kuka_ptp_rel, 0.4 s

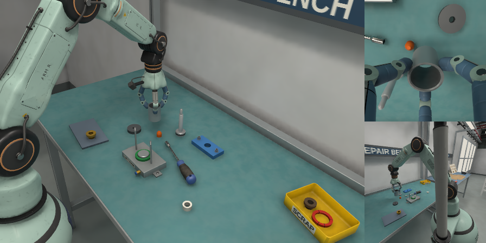R joints -13 27 94 -2 51 -43, 502 116 972, 1 0 -100, 54 84 0, 41, tips 0 -28 146, 25 14 146, -25 14 146. Torso joints 278. Base. Camera -123 -710 1591, 57 61 -55, 74 -67 3

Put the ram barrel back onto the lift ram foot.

PTP_REL {A1 5.28, A2 -13.29, A3 13.76, A4 0.81, A5 -0.46, A6 -5.74}
GRIP(26.6)
